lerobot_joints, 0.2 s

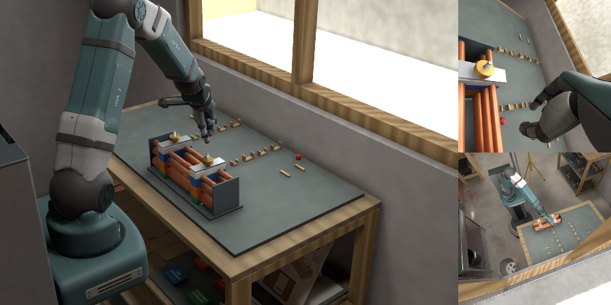R joints -31 25 112 5 -13, 534 297 166, 10 -10 -99, 74 67 0, 14, tips 15 27 124, 15 67 125, 6 43 74. Torso joints 611. Base. Camera -220 -860 853, 51 72 -47, 81 -58 -1
{"j1.pos": -31.4, "j2.pos": 24.5, "j3.pos": 112.3, "j4.pos": 5.4, "j5.pos": -13.3, "grip.pos": 14, "thumb_x.pos": 14.7, "thumb_y.pos": 26.7, "thumb_z.pos": 124.1, "index_x.pos": 15.4, "index_y.pos": 67.5, "index_z.pos": 125.3, "middle_x.pos": 6.4, "middle_y.pos": 43.5, "middle_z.pos": 74.1, "t1.pos": 610.6, "forward.pos": 0.0, "left.pos": 0.0, "turn_left.pos": 0.0}

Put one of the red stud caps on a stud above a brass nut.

{"j1.pos": -31.2, "j2.pos": 24.9, "j3.pos": 111.8, "j4.pos": 5.6, "j5.pos": -13.4, "grip.pos": 14, "thumb_x.pos": 14.7, "thumb_y.pos": 27.0, "thumb_z.pos": 123.8, "index_x.pos": 15.4, "index_y.pos": 67.2, "index_z.pos": 125.2, "middle_x.pos": 6.4, "middle_y.pos": 43.1, "middle_z.pos": 73.8, "t1.pos": 610.7, "forward.pos": 8.5, "left.pos": 0.0, "turn_left.pos": 0.0}
